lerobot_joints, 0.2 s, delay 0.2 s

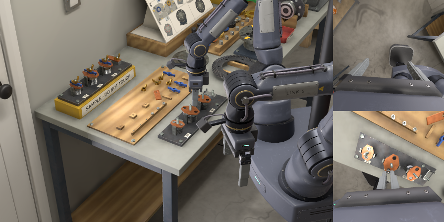R joints 0 1 -16 132 -28 44 19, 285 -304 102, 0 0 -100, -26 -96 0, 10. L joints 1 -5 5 99 -20 87 6, 342 285 309, 0 0 -100, 0 -100 0, 110. Torso joints 520. Base. Camera 718 1267 1210, -17 -80 -58, -98 21 -1
{"right_j1.pos": 0.5, "right_j2.pos": 0.9, "right_j3.pos": -15.6, "right_j4.pos": 132.4, "right_j5.pos": -27.8, "right_j6.pos": 44.3, "right_j7.pos": 18.9, "right_grip.pos": 9, "left_j1.pos": 1.0, "left_j2.pos": -4.8, "left_j3.pos": 5.5, "left_j4.pos": 99.3, "left_j5.pos": -19.5, "left_j6.pos": 87.4, "left_j7.pos": 5.7, "left_grip.pos": 100, "t1.pos": 519.6, "forward.pos": 0.0, "left.pos": 0.0, "turn_left.pos": 0.0}

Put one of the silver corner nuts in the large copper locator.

{"right_j1.pos": 0.5, "right_j2.pos": 0.6, "right_j3.pos": -15.6, "right_j4.pos": 132.8, "right_j5.pos": -28.0, "right_j6.pos": 44.3, "right_j7.pos": 19.0, "right_grip.pos": 0, "left_j1.pos": 1.0, "left_j2.pos": -4.9, "left_j3.pos": 5.5, "left_j4.pos": 99.3, "left_j5.pos": -19.5, "left_j6.pos": 87.4, "left_j7.pos": 5.7, "left_grip.pos": 100, "t1.pos": 519.6, "forward.pos": -0.2, "left.pos": -0.1, "turn_left.pos": 0.0}
